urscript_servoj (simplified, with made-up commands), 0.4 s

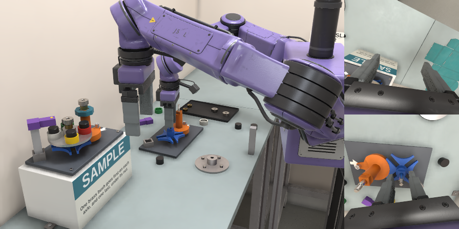R joints 109 39 69 104 -51 -92 89, 488 -132 94, 0 0 -100, 0 100 0, 33. L joints 156 59 45 98 -13 -128 75, 451 350 324, -1 0 -100, 0 100 0, 94. Torso joints 687. Base. Camera 239 1045 653, 18 -90 -41, -98 -20 -1
right: servoj([1.8940, 0.6758, 1.1966, 1.8170, -0.8878, -1.6128, 1.5520])
right: rq_move(165)
left: servoj([2.7314, 1.0337, 0.7864, 1.7026, -0.2273, -2.2422, 1.3078])
left: rq_move(0)
set_torso([0.687])
set_base([0.000, 0.000, 0.0000])

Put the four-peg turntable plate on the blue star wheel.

right: servoj([1.9848, 0.6388, 1.2182, 1.9883, -0.8178, -1.6184, 1.6482])
right: rq_move(127)
set_base([0.000, 0.000, 0.0001])
